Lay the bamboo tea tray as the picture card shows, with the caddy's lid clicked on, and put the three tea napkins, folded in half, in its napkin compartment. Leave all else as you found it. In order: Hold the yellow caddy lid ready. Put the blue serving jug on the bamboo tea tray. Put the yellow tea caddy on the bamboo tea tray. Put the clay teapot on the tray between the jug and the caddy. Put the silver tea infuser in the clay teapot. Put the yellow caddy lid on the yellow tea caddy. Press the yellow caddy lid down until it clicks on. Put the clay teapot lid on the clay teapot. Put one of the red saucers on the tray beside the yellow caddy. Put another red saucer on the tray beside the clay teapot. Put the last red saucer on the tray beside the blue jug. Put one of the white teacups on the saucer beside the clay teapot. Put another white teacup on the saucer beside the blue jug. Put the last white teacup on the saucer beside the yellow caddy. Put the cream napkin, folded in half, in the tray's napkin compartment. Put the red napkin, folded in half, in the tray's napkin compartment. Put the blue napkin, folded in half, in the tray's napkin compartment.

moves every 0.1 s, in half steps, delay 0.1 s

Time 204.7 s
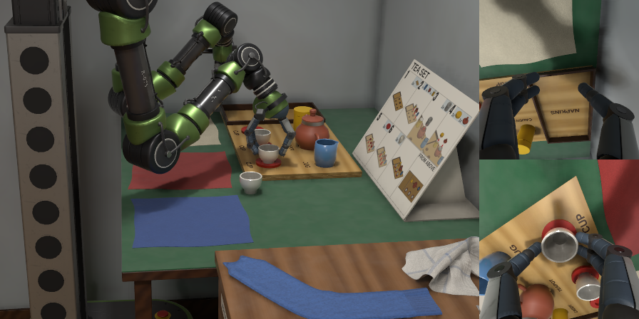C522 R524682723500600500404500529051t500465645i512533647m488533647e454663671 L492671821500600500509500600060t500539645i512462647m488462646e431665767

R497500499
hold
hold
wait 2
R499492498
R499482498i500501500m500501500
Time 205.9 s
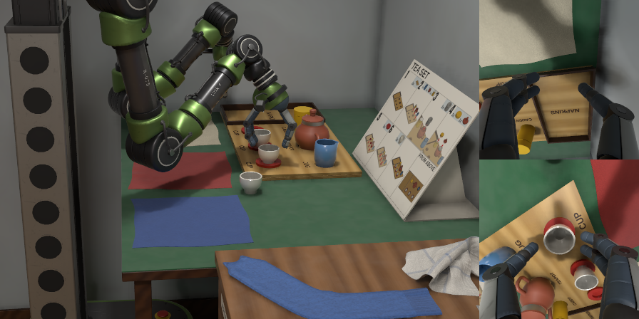C522 R524676723500600500404500529065t500459645i512541647m488540647e456663672 L492671821500600500509500600060t500539645i512462647m488462646e431665767

R522464427502518496500
R531470397504524495500
R535474377503530493500
R537476366505532492500
R535478363505534492500 L500498496
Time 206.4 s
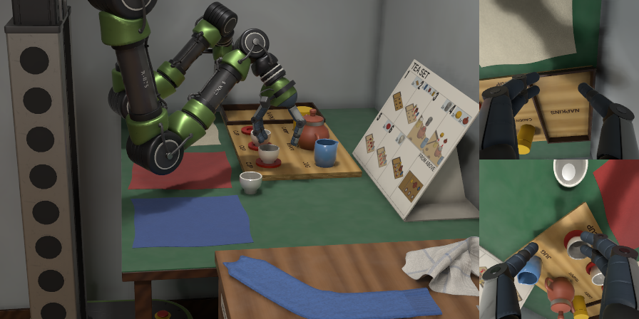C522 R529669706503600503409502542065t500459645i512541647m488540647e456663669 L492671821500600500509500600060t500539645i512462647m488462646e431665767

R534478364503534491500 L507496488501502497500
R530478369503536491500i500499500m500499500 L517494475502506496500t500501500m500499500
R527478373502536489500 L536488453501512494500
R524480375502538489500t500501500 L551484431503516493500i500499500
R524480375502538489500 L562482412502520492500
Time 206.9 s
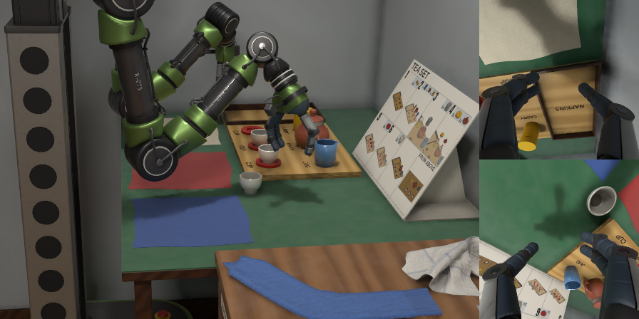C522 R536665680510599505422505563064t500459645i512540647m488540647e455664663 L496670816502600500512499599060t500539645i512462647m488462646e430665767

R522480376502540489500m500499500 L566482403503524491500
R522480376501540487500i500499500 L564482397501526490500
R521480377501540487500 L558484394502528492500t500501500i500499500m500499500
R518482377501540487500t500504500i500497500m500497500 L548488390500528493500
R516484378501542487500t500501500i500499500m500499500 L540492389500528496500
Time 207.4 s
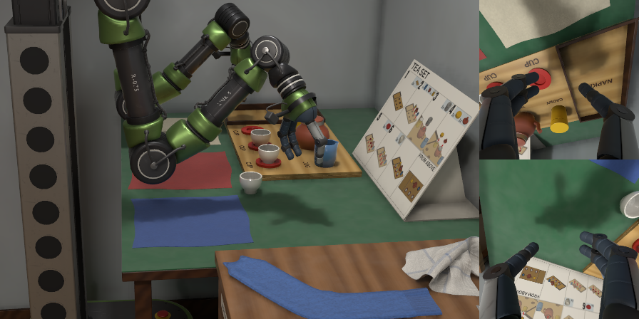C522 R541661655519598503442508581063t500459645i512539647m488539647e456664660 L509667797507600502528496596062t500540645i512461647m488461646e432665767

R515486376500542488500t500504500i500497500m500497500 L530496385499530498500t500501500
R512486375501542490500t500501500i500499500m500499500 L525498384499530498500t500501500i500499500m500499500
R508488376499542491500 L521498382498532501500
R504488378501542490500t500501500i500499500m500499500 L518498381498532501500
R499490377499544491500 L517498379498534501500
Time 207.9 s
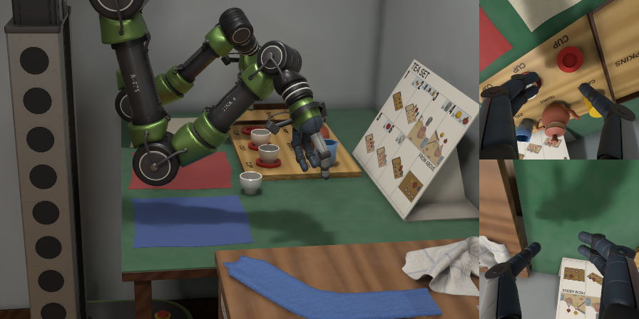C522 R545658631526597498469510594057t500463645i512537647m488537647e460663656 L515666774509600501547495588063t500541645i512460647m488460646e434665767

R495490377499544491500 L516500378498534501500t500501500i500499500m500499500
R489490376497544492500t500504500i500497500m500497500 L515500376499534503500
R485490377497544492500t500502500i500497500 L515498376499534503500
R481492379497544492500t500503500 L513498377499534503500
R479492387498542494500t500501500i500498500m500498500 L512498378499534503500t500501500i500499500m500499500
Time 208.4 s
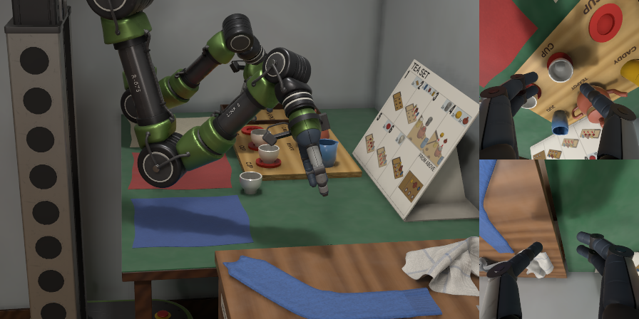C522 R544657606530595489499512599052t500465645i512535647m488535647e464662651 L519666749507600500566496575065t500541645i512460647m488460646e440665764

R481494408498534494500 L506500380499534503500
R485496433498524497500 L499502381500534504500i500499500
R489498462499514498500 L491506382500534504500
L482510380500534504500
R497496495 L473514381499534506500
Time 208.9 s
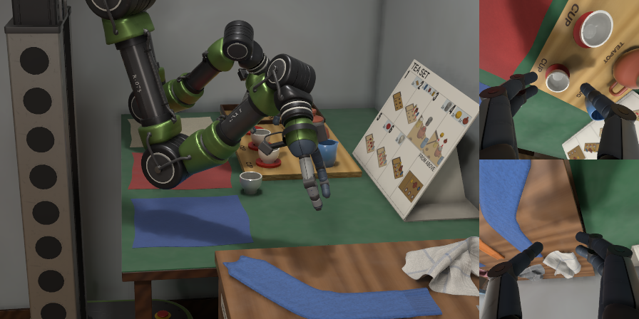C522 R541656590530594483518512598050t500466645i512533647m488533647e467661645 L519667725504600500582497557066t500542645i512459647m488459646e446663757

L469518382499534506500t500501500i500499500m500499500
L467520383500534504500
L467522383500534504500
L474524386499532503500
L478526393498530501500
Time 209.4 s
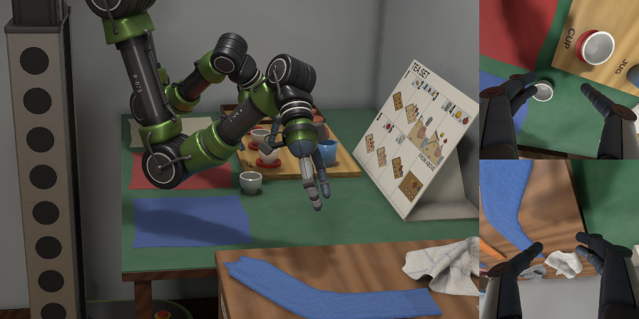C522 R541656589529594483519512598050t500466645i512533647m488533647e468661645 L514671701501600500593499537067t500543645i512458647m488459646e448662750

L487524413498524501500
L491518439497518499500
L494512466
hold
hold
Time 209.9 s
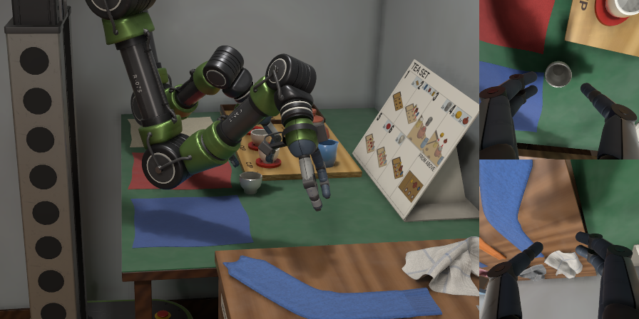C522 R541656589529594483519512598050t500466645i512533647m488533647e468661645 L512675687500600500597500523067t500543645i512458647m488459646e449660744

L498500501500500500500
L498498501
hold
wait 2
R498498504 L498498504
L499498506
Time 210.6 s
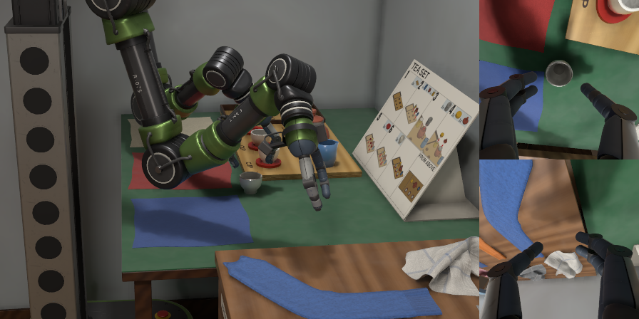C522 R541656590529594483519512598050t500466645i512533647m488533647e468661645 L512675686500600500597500523067t500543645i512458647m488459646e449660744

hold
R498498504 L498500504
hold
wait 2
L498504501
L498512501
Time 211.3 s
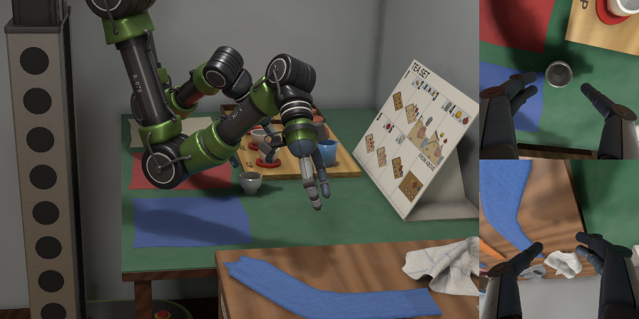C522 R541656590529594483519512598050t500466645i512533647m488533647e468661645 L512675687500600500597500523067t500543645i512458647m488459646e449661744

L497526502
L497536502500502500500
L497542502
L497542502
L498538501
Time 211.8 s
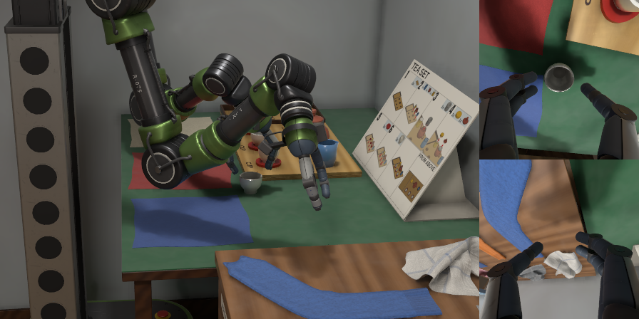C522 R541656590529594483519512598050t500466645i512533647m488533647e468661645 L512680687500600500597500523067t500543645i512458647m488459646e448661746

L498532501t500499500i500501500m500501500
L498522501
L498514501
hold
L498502501
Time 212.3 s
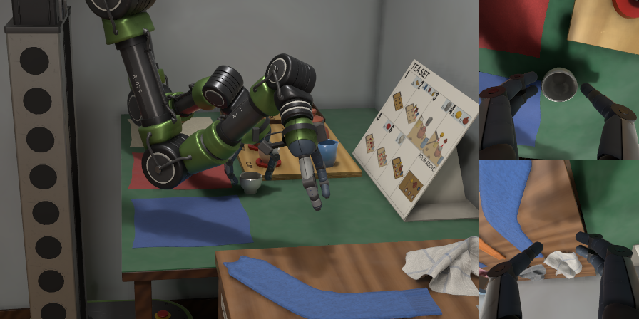C522 R541656590529594483519512598050t500466645i512533647m488533647e468661645 L512686687500600500597500522066t500542645i512459647m488459646e446662748

hold
hold
Lt500495500i500505500m500505500
hold
Lt500495500i500505500m500505500
Lt500495500i500505500m500505500
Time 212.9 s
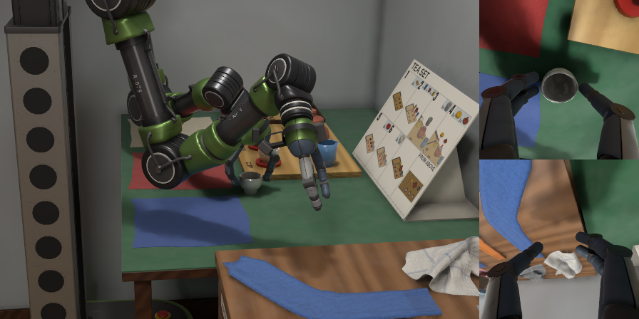C522 R541656590529594483519512598050t500466645i512533647m488533647e468661645 L512687687500600500597500522060t500539645i512462647m488462646e446662748

Lt500495500i500505500m500505500
Lt500495500i500505500m500505500
Lt500495500i500505500m500505500
Lt500495500i500505500m500505500
Lt500499500i500501500m500500501
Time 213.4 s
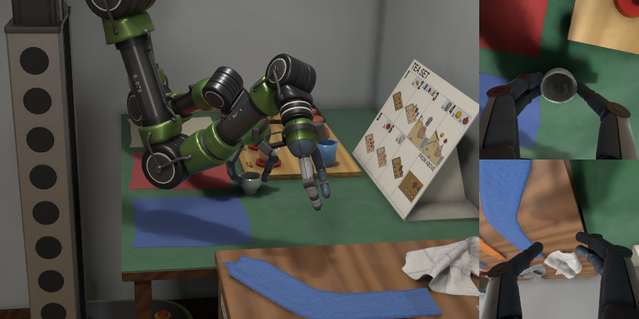C522 R541656590529594483519512598050t500466645i512533647m488533647e468661645 L512687687500600500597500522047t500532645i512468647m488469646e446662748

Lt500497499i500503499m500502499
Lt500493499i500505499m500505499
Lt500492499i500506499
Lt500492498i500507499m500506499
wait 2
L499494503t500493499
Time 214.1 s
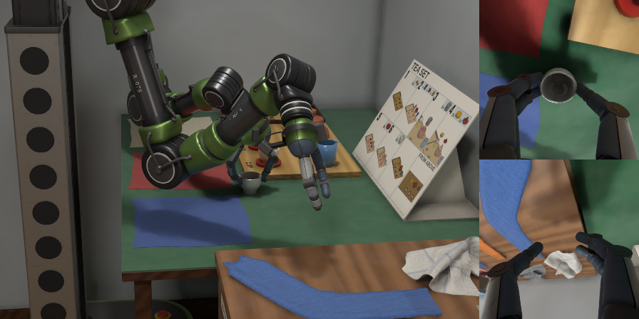C522 R541656590529594483519512598050t500466645i512533647m488533647e468661645 L512687687500600500597500522045t500531645i512469647m488470646e446662748

L499486503
L498474501
L499460503
L499448510
L503436519
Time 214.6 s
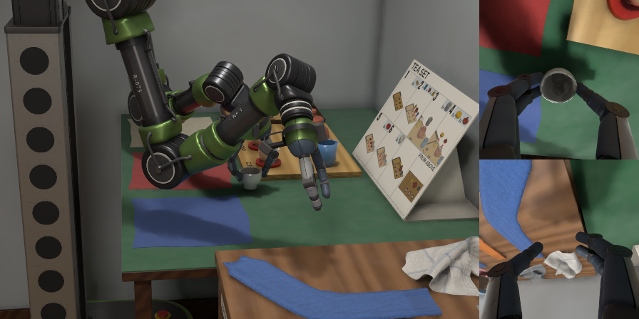C522 R541656590529594483519512598050t500466645i512533647m488533647e468661645 L512683687500600500597500522045t500531645i512469647m488470646e447662747

L507428536500502500500
L511428555
L513440568
L514454577
L511470583500496500500
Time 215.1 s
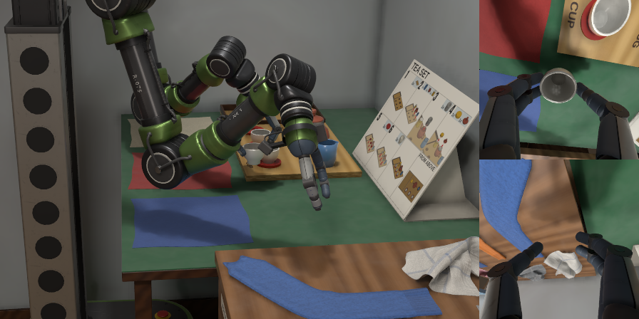C522 R541656590529594483519512598050t500466645i512533647m488533647e468661645 L514670696500600499598500522045t500531645i512469647m488470646e449661747

L511480591500492500500
L508486597502484499500
L506488605502478499500
L505490611502474499500
L504492614500470500500
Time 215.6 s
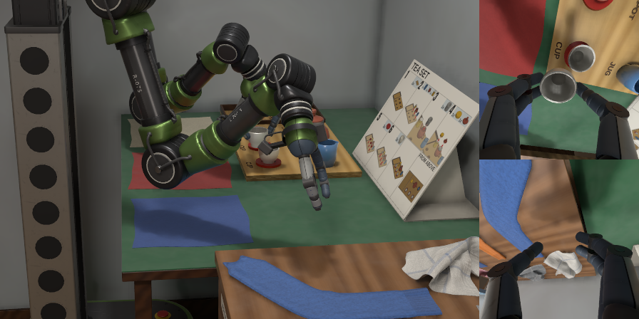C522 R541656590529594483519512598050t500466645i512533647m488533647e468661645 L516666714500600499595500530045t500531645i512469647m488470646e447663753

L504494614501468502500
L502496613501468502500
L500496610502468499500
L497498606502470499500
L496500605502468499500
